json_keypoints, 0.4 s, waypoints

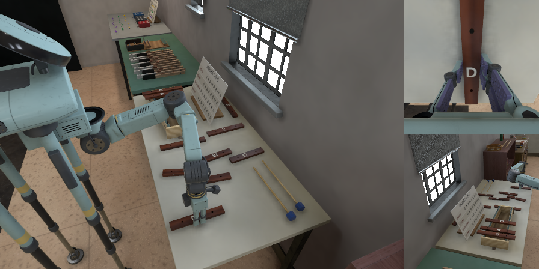R 466 -431 22, 0 0 -100, -18 -98 0, 31. Base. Camera 243 -872 819, 38 68 -63, 87 -50 -1
{"arm": {"points": [465.6, -430.7, 141.7, 470.4, -405.5, 21.8, 461.4, -455.6, 21.7]}, "base": [0.0, 0.0, 0.000]}

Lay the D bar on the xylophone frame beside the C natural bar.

{"arm": {"points": [480.8, -375.7, 183.8, 483.0, -365.7, 63.8, 479.4, -385.7, 63.8]}}
